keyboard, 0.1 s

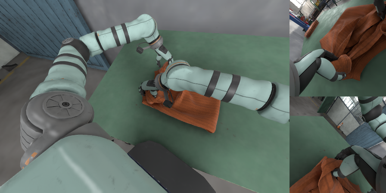R -43 431 253, -10 99 5, -90 -11 42, 29, tips 12 18 104, 18 60 105, 4 61 105. L 39 431 419, -10 99 4, -91 -11 40, 29, tips 12 -19 104, 18 -60 105, 4 -61 105. Base. Head 38 50. Camera 468, -12 86 50, 99 14 0

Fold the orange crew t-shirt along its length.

R> a4 w2 L> a4 w1
